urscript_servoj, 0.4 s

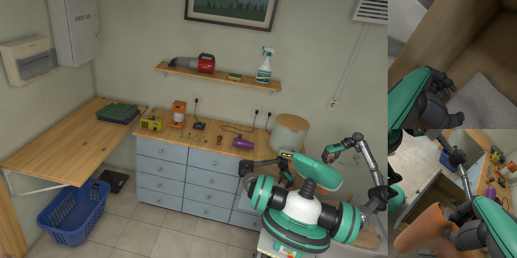R joints 116 37 -61 81 122 -103 -43, 495 -117 1100, 1 -5 -100, -20 98 -5, 3, tips 17 41 123, 21 60 126, 3 58 126, -13 52 121, -28 54 109. L joints 86 29 -79 73 89 -65 -51, 612 67 726, 11 19 -97, -5 98 19, 41, tips 15 -19 124, 21 -75 125, 4 -75 125, -12 -75 122, -28 -77 109. Torso joints 141. Base. Camera -1009 222 2011, 80 30 -52, 40 -91 10
servoj([2.0171, 0.6518, -1.0582, 1.4079, 2.1243, -1.8064, -0.7466]) # right
rq_move(248) # right
set_thumb([0.017, 0.041, 0.123]) # right
set_index([0.021, 0.060, 0.126]) # right
set_middle([0.003, 0.058, 0.126]) # right
set_ring([-0.013, 0.052, 0.121]) # right
set_little([-0.028, 0.054, 0.109]) # right
servoj([1.5082, 0.4984, -1.3749, 1.2746, 1.5489, -1.1265, -0.8818]) # left
rq_move(147) # left
set_thumb([0.015, -0.019, 0.124]) # left
set_index([0.021, -0.075, 0.125]) # left
set_middle([0.004, -0.075, 0.125]) # left
set_ring([-0.012, -0.075, 0.122]) # left
set_little([-0.028, -0.077, 0.109]) # left
set_torso([0.141])
set_base([0.000, 0.000, 0.0000])

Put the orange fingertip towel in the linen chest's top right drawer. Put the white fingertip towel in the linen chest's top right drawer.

servoj([2.0164, 0.6514, -1.0586, 1.4072, 2.1239, -1.8063, -0.7477]) # right
rq_move(255) # right
set_thumb([0.018, 0.068, 0.110]) # right
set_index([0.020, 0.041, 0.118]) # right
set_middle([0.004, 0.048, 0.121]) # right
servoj([1.5616, 0.5393, -1.3528, 1.3362, 1.6069, -1.1701, -0.8161]) # left
rq_move(139) # left
set_thumb([0.015, -0.018, 0.124]) # left
set_index([0.021, -0.076, 0.125]) # left
set_middle([0.004, -0.076, 0.125]) # left
set_ring([-0.012, -0.077, 0.122]) # left
set_little([-0.028, -0.078, 0.109]) # left
set_base([0.000, 0.000, -0.0001])
